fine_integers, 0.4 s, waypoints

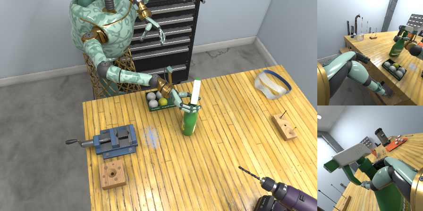R 666 -256 183, 89 45 -7, 45 -89 0, 28, tips 12 20 104, 17 62 105, 5 58 105. L 316 -32 169, 25 -75 -61, -91 -39 11, 81, tips 13 10 103, 18 -89 104, 3 -89 105. Camera 809 -797 936, -29 49 -82, 86 52 1
66610,-25590,18288,-20371,-4868,-18999,2790,1209,1972,10442,1740,6218,10516,474,5826,10501,31636,-3190,16856,20446,-12646,9070,8060,1268,1025,10333,1784,-8897,10429,340,-8945,10527

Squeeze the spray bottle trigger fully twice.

64171,-26565,18366,-20726,-4290,-19316,4684,1227,1139,10438,1738,6947,10514,299,6723,10509,31657,-3240,16847,20459,-12652,9055,8060,1268,1025,10333,1784,-8896,10429,340,-8945,10527
